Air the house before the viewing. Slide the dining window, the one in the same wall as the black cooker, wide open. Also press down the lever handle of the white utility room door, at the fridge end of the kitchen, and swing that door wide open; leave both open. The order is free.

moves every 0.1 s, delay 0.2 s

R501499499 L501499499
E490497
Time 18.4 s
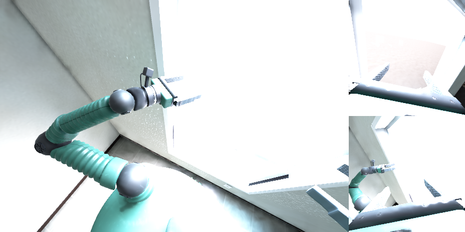C554 R583571260461528588592509538110e533542202 L519581346583520552552504415110e394601293 E534555

E465488
E432477
E405468
E394464
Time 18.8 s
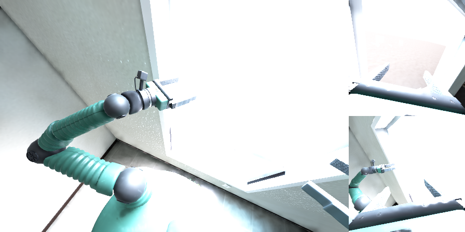C552 R579571270451528582587509549110e536543206 L505582347576520561562503422110e388602278 E527552

E404467
E431476
hold
hold
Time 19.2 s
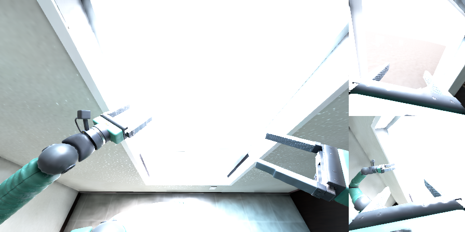C544 R557574296422528555560509580110e543546220 L458585336545520587588503454110e378604226 E503544

R501499499
hold
hold
hold
hold
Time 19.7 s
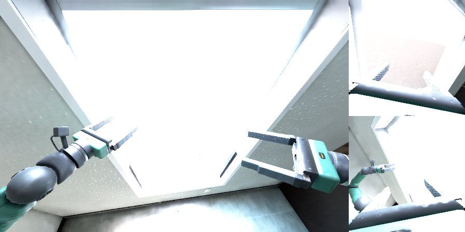C543 R553575299419528551555509583110e544546222 L452585333540520589591503458110e378605219 E500543

B497497502
B488489507
B477478514
B468469519
B462464523
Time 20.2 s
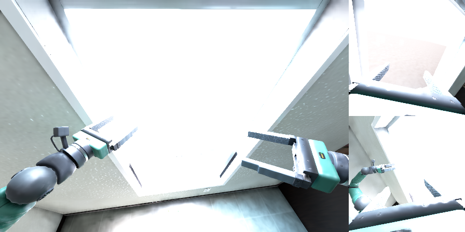C543 R555574298419529551555509583110e547546221 L454586333540520589591502458110e382604219 E500543

B459462524
B461463523
L501499502 B466468520
B475477516
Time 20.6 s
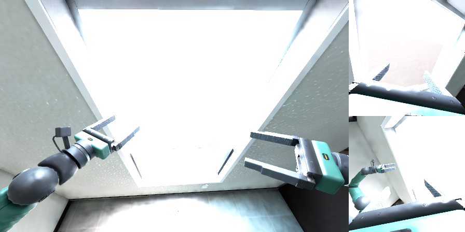C542 R555575299419528551555509583110e544546225 L453585333540520589591504458110e379604221 E500543

B486488509
hold
hold
hold
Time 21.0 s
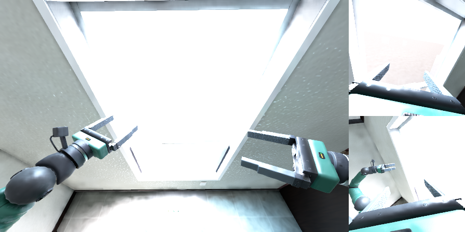C542 R551575299418527551555509583110e538547224 L450585334540520590591504459110e374606221 E500543

hold
hold
hold
hold
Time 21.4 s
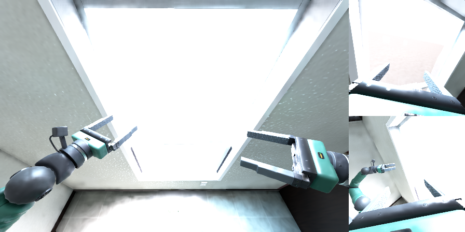C543 R553574299419529551555509583110e545546222 L452586333540520589591503458110e380605218 E500543

hold
hold
hold
hold
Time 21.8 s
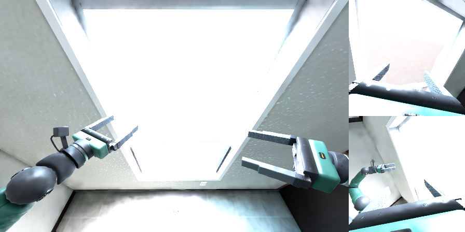C543 R553575299419528551555509583110e543546222 L452585333540520589591504459110e378605219 E500543

Le505490490
Le512478479
L502499498e517473475
L505499499500501500460e515477479
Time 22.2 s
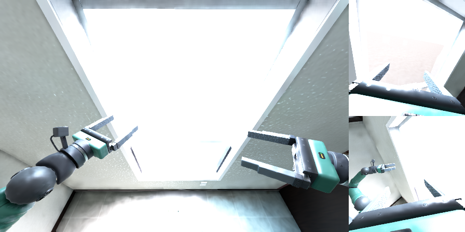C543 R553575299419528551555509583110e544546222 L452586333540520589591503459110e381601215 E500543

L509501502499502496460e505490496
R502499500 L513503505498503492460e497499508
L519507508496505488460
L522509510495506485460
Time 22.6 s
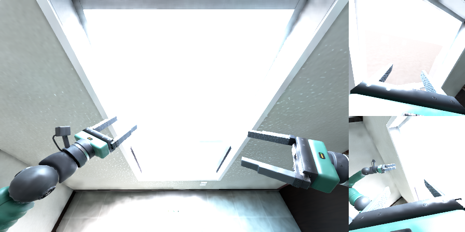C543 R553575299419528551555509583110e543546223 L454586334543519588590498456076e383595212 E500543

L524510511495506483471
L524510511494506482500
L525510511494505482500
L524510511493505483500e532444506
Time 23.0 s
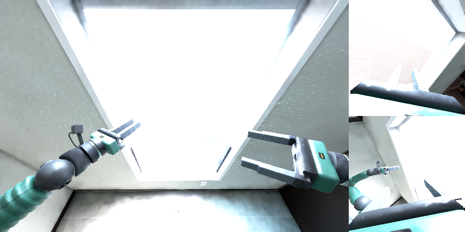C543 R553575299419528551555509583110e544546222 L464591339555514582582473450032e384591218 E500543

L524513511493504483500e529455517
L522512514493503482500e519470528
L518513517492501483500
L518515517491501483500
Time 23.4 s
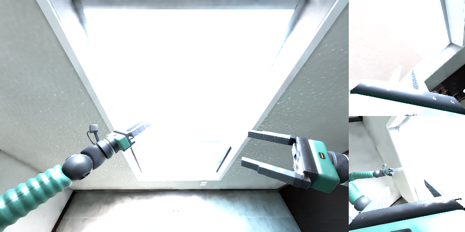C543 R553575299419528551555509583110e543546222 L474597346563506577567445450032e394571226 E500543

L517519517491500483500e512486541
R500499499 L517521518491499483500e510492545
L518523519490499484500e507500547
L519526519489498484500e504508549
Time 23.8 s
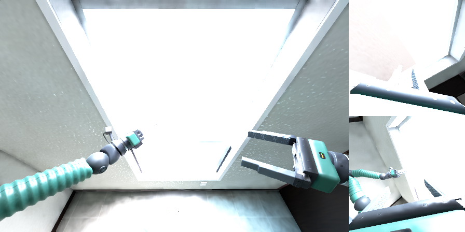C543 R553575299419528551555509583110e543546222 L481604352564501577552426457032e399566243 E500543

L519530519489497485500e504513551
L519534520488495485500e504519552
L519539520488494486500e506525553
L519543519488493487500e508531553
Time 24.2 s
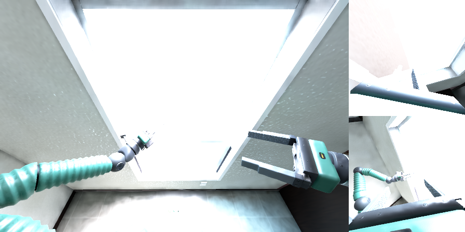C543 R553575299419528551555509583110e543546222 L489619362560499580532409474032e400572264 E500543

L519547518488493488500e511536551
L518550516488492488500e514540549
L516552514488491490500e516543544
L515553511489490492500e517544539
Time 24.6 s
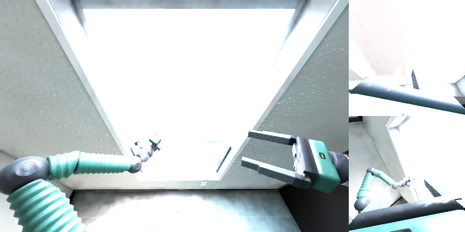C543 R553575299419528551555509583110e543546222 L496639370551502586517402492032e404587286 E500543

L513554509490490493500e519547534
L511554507491490493500e520547529
L508555505492489495500e524548525
L505555503493488496500e523547520
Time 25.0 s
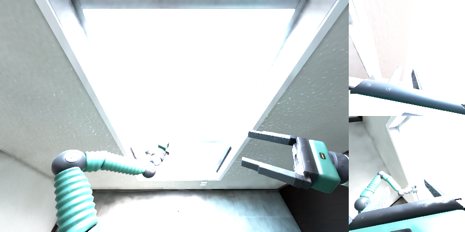C543 R553575298419528551555509583110e543546222 L501660374540509591507400506032e412607301 E500543

Re502500501 L501556502494488497500e523549515
L498556501496488498500e523549510
L495555501498487499500e525550506
L491552501501486500500e527550502
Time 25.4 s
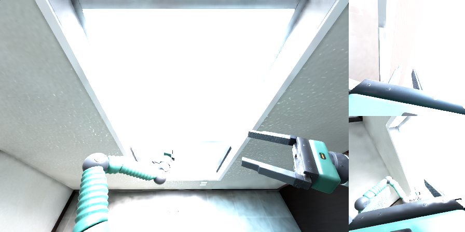C543 R553575298419528551555509583110e543546222 L501684376525515596501401515032e422628307 E500543

L488546503505486501500e529550498
L487537504509487502500e529546495
L490523503510490502500
L494510502509494501500
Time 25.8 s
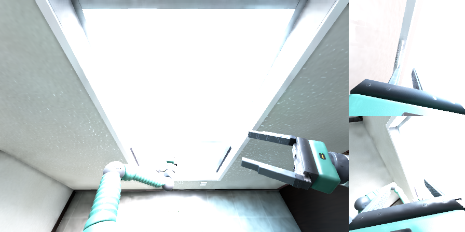C543 R553575298419528551555509583110e543546222 L497704378505508600499400508032e434649307 E500543

hold
hold
hold
hold
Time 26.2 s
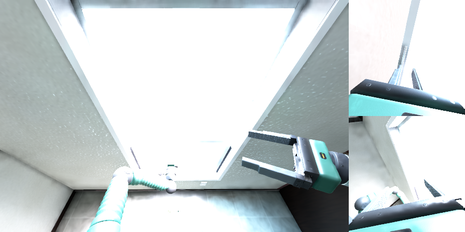C543 R553575298419528551555509583110e543546221 L496707379500500600500400500032e438654306 E500543

hold
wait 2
L499497499
hold
hold
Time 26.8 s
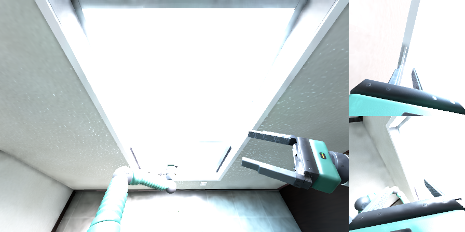C543 R553575298419528551555509583110e543546222 L496707379500500600500400500032e438654306 E500543

L500499500
L500503506500499500500
L500508514
L499511523
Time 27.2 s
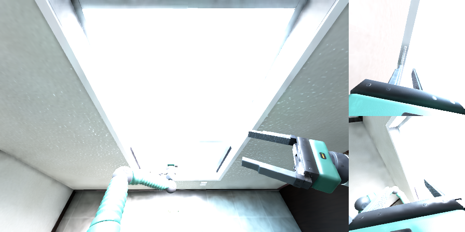C543 R553575298419528551555509583110e543546222 L496707380500500600500400500032e439654306 E500543

L500511527501500500500
L499508526
L500504521e508505498
L499500518
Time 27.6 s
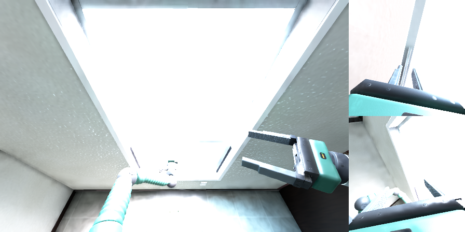C543 R553575298419528551555509583110e543546221 L496712391499499600500400499032e445657305 E500543

L499499515
L499499508
hold
L500498499
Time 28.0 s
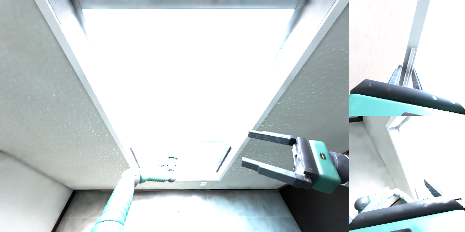C543 R553575298419528551555509583110e543546222 L495713397499499600500400499032e447658305 E500543

hold
hold
hold
L499499499500500500468
hold
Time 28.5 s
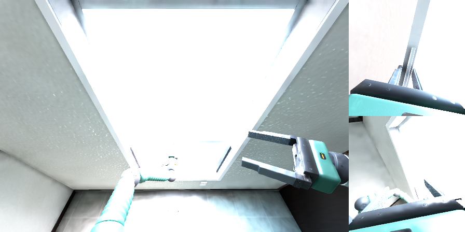C543 R553575298419528551555509583110e543546222 L496713397499500600500400500032e447658305 E500543

hold
hold
hold
L499501499
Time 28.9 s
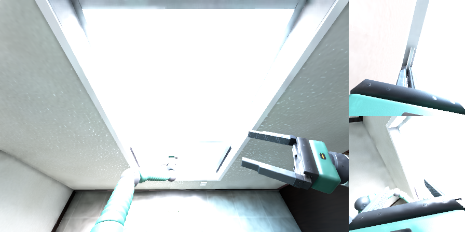C543 R553575298419528551555509583110e543546222 L496713398499499600500400499008e447658306 E500543

L499499499
L499490499
L499478499
L499459499e483476509
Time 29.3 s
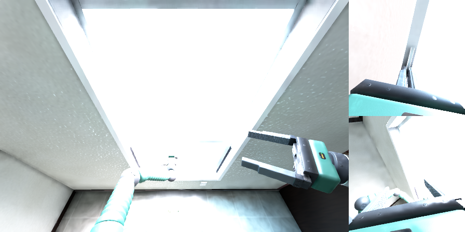C543 R553575298419528551555510583110e543546221 L496712397499500600500400500008e446657305 E500543

L499444499e480468510
L499436499e480464509
L499435499e483463508
L499437499e484464506
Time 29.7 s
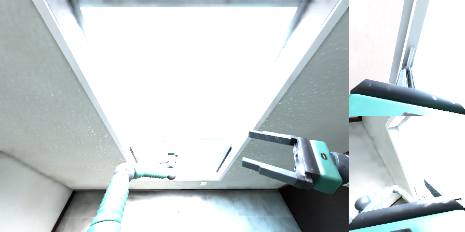C543 R553575298419528551555510583110e543546219 L496696396499501600500400501008e439646307 E500543

L499438499e486465504
L499437499e486465502
L499436499e488464501
L499433499
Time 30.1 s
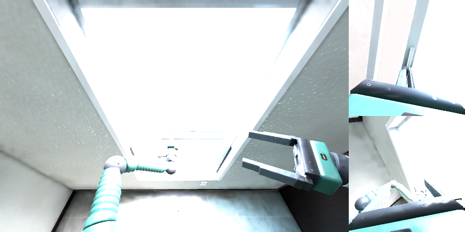C543 R553575298419528551555510583110e543546220 L496675396499501600500400501008e432632309 E500543

L499433499e497452499
L499434499e499451497
L499436499e503449494
L499436499e502452491
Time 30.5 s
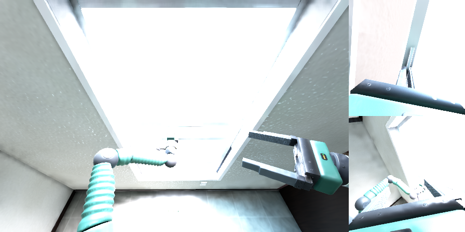C543 R553575298419528551555510583110e543546220 L496652396499501600500400501008e429615308 E500543

L499437499e503452488
L499437499e504451485
L499436499e505455483
L499436499e506454479
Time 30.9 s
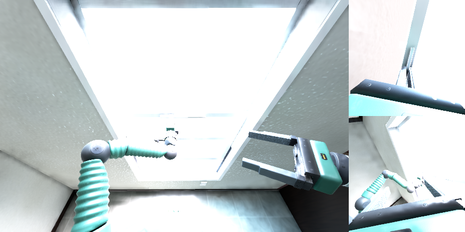C543 R553575298419528551555510583110e543546220 L496628396499501600500400501008e430595304 E500543

L499437499e506458477
L499437499e508459475
L499441499e509462474
L499449499e508471478
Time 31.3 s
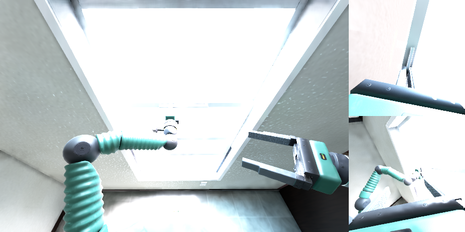C543 R553575298419528551555509583110e543546221 L496609397499501600500400501008e432578295 E500543

L499459499e508478482
L499468499e510481484
L499472499e508485487
L499482499e505493494
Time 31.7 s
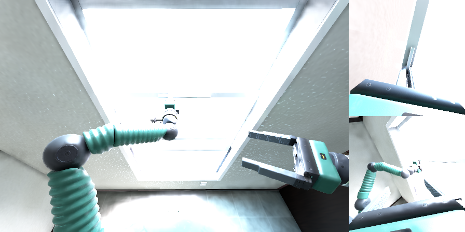C543 R553575298419528551555509583110e543546221 L496594397499501600500400501008e435567287 E500543

Le502498499
hold
hold
L499498499501500500540
hold
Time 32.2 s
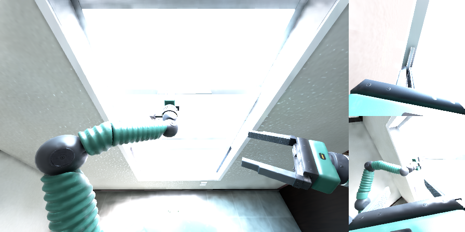C543 R553575298419528551555509583110e543546221 L496591397499500600500400500008e436565285 E500543

hold
hold
hold
hold
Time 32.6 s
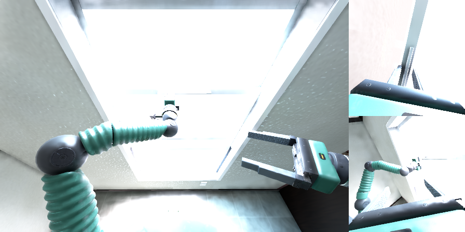C543 R553575298419528551555509583110e543546222 L496590397499499600500400499048e436565286 E500543

L499499492
L499499482
L498499469499500500500
L497501458e498483476
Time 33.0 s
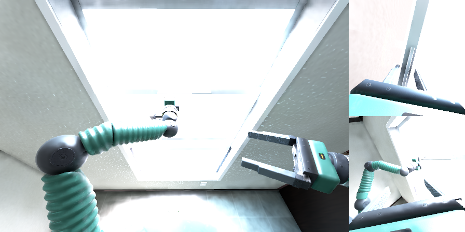C543 R553575298419528551555509583110e543546221 L496591395499499600500400499048e436564284 E500543

L491511457497499500500e495485475
L482526467493499500500e490490480
L474537478490500500500e485495485
L470543485489500499500e483499489
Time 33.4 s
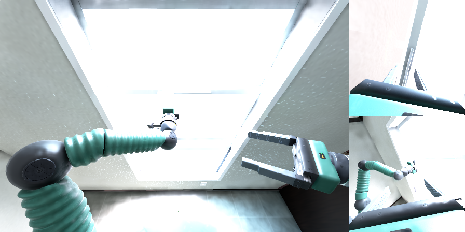C543 R553575298419528551555509583110e543546222 L493594380499503600500400503048e433557275 E500543

L469545488488500499500e482502492
L469544487488500500500e482504493
L470543486488500500500e482504494
L471543485489500500500e482506495
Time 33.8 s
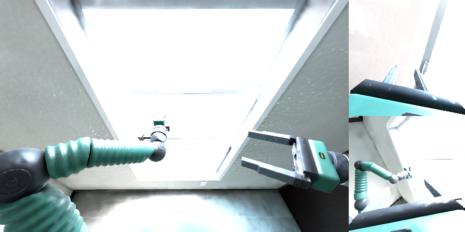C543 R553575299419528551555509583110e543546222 L482613374500519598500402519048e425558270 E500543

L471543485489500500500e482507496
L471544485488500500500e482508497
L471543486488500500500e481509497
L470543486488500500500e481510497
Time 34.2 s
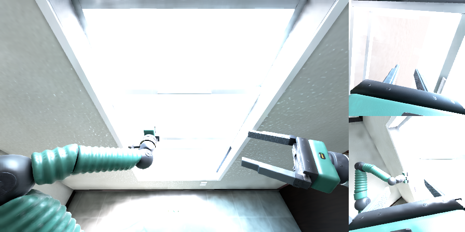C543 R553575299419528551555509583110e543546222 L469631369500534594500406534048e418561269 E500543

L470543486489500500500e482511498
L471543485489500500500e482512499
L472543485488500500500e483513499
L472541485489499500500e484513499
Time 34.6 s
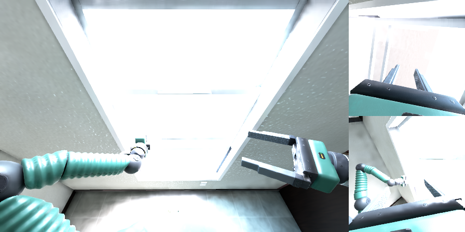C543 R553575299419528551555509583110e543546222 L457651363500549587500413549048e409566268 E500543

L475536487490499500500e487512499
L481528489492500500500e490509499
L488517493495500500500e494505499
L495506496e498501500
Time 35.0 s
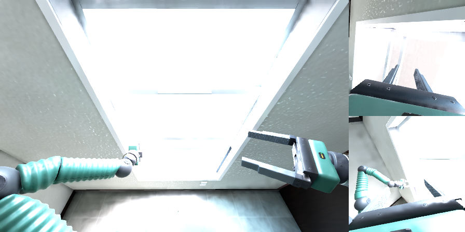C543 R553575299419528551555509583110e544546222 L446667358500562579499421562048e403571268 E500543

Le501499500
hold
hold
hold
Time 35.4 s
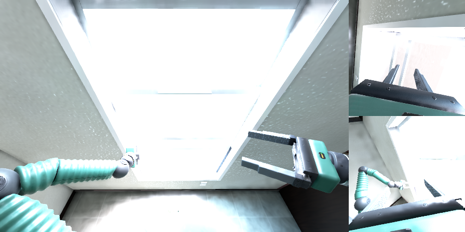C543 R553575299419528551555509583110e544546222 L444671357500564577499423564048e403572268 E500543

hold
L501499498
hold
L501498498
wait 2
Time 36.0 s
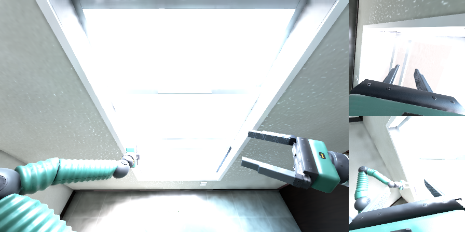C543 R553575299419528551555509583110e543546222 L444671357500564577499423564048e403572268 E500543

hold
B500499499
B500497494
B499494488
B499491482
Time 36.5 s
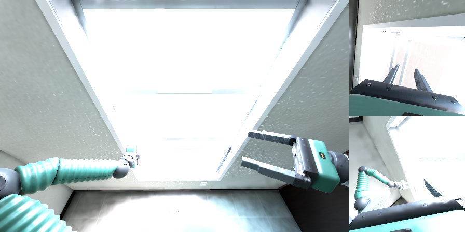C543 R553575299419528551555509583110e544546222 L445671357500564577499423564048e404572268 E500543

B499488476
B498485469
B498482463
B498480458
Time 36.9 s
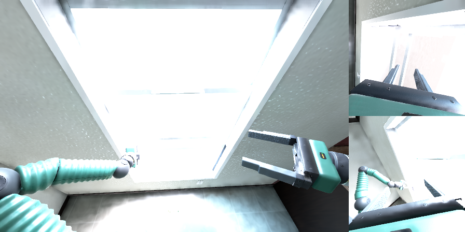C543 R554574299419529551555509583110e547546221 L445671356500564577499423564048e407571269 E500543

B497478453
B496475448
B496473443
B495471438
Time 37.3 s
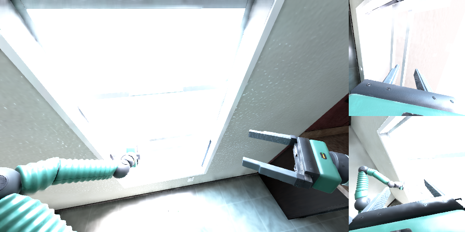C543 R554575298419528551555509583110e546546221 L445671356500564577499423564048e407571270 E500543

B495469434
B495467431
B495466427
B494464424
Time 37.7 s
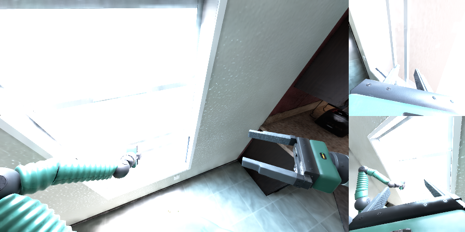C543 R554575298419528551555509583110e547546220 L445671356500564577499423564048e407571270 E500543

B494463422
B493462420
B493462418
B493461417
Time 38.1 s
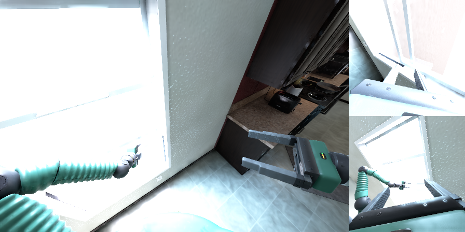C543 R553575298419528551555509583110e546546220 L445671356500564577499423564048e407571270 E500543

B494461416
B493461416
B493461417
B493461418
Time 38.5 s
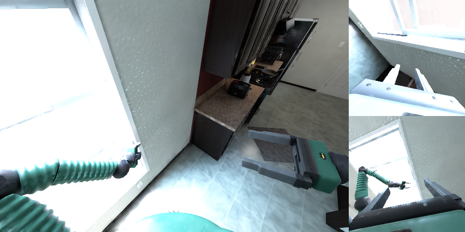C543 R553575298419528551555509583110e546546220 L444671356500564577499423564048e407571270 E500543

B494462419
B494463421
B494464423
B494465426
